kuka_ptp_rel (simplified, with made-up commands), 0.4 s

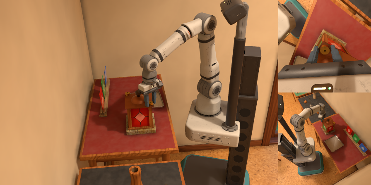R joints -51 4 110 0 66 86, 327 325 187, 1 0 -100, 57 82 1, 36. Torso joints 417. Base. Camera -48 1533 997, 29 -81 -51, -95 -30 -6

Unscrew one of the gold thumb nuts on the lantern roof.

PTP_REL {A1 0.04, A2 -0.09, A3 -0.01, A4 0.05, A5 0.00, A6 21.71}
GRIP(20.5)
